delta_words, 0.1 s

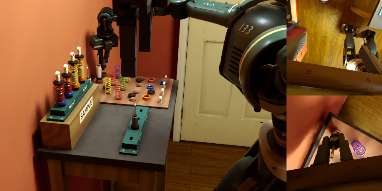R -172 468 1338, -13 97 23, 86 -1 51, 19. L -7 159 480, 0 100 0, 19 0 98, 110. Base. Camera 547, 1 43 90, 100 -1 0

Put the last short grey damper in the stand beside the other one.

R right 12 up 31 near 21 tipaway 0 close 6 L right 0 B500500500
